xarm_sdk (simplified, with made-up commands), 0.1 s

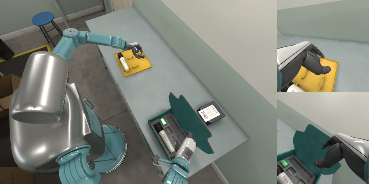R 500 -319 262, 32 36 -88, 88 24 42, 34, tips 15 13 124, 15 81 125, 6 44 74. L 607 339 139, 31 -45 -84, -77 -63 6, 24, tips 15 -20 124, 15 -74 125, 7 -43 74. Base. Camera 284 -336 939, 19 43 -88, 89 -45 -3
right.set_servo_cartesian([499.6, -319.5, 262.3, 154.3, -13.7, 111.7])
right.set_gripper_position(304)
right.move_thumb(15.0, 12.8, 124.5)
right.move_index(14.9, 80.7, 125.1)
right.move_middle(6.5, 43.7, 73.9)
left.set_servo_cartesian([606.8, 339.3, 139.0, 175.9, -33.0, -48.5])
left.set_gripper_position(209)
left.move_thumb(15.5, -20.0, 124.2)
left.move_index(15.4, -74.1, 125.0)
left.move_middle(6.5, -43.1, 74.5)
base.move(0.0, 0.0, 0.0)

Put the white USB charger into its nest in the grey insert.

right.set_servo_cartesian([499.7, -319.5, 262.2, 154.3, -13.7, 111.7])
right.set_gripper_position(306)
right.move_thumb(15.2, 12.5, 124.5)
right.move_index(14.9, 80.9, 125.1)
right.move_middle(6.5, 43.1, 73.6)
left.set_servo_cartesian([618.5, 395.8, 131.8, 177.0, -33.0, -45.1])
left.set_gripper_position(207)
left.move_thumb(15.5, -20.4, 124.3)
left.move_index(15.4, -73.6, 125.0)
left.move_middle(6.5, -43.2, 74.6)
base.move(0.1, 0.2, 0.0)
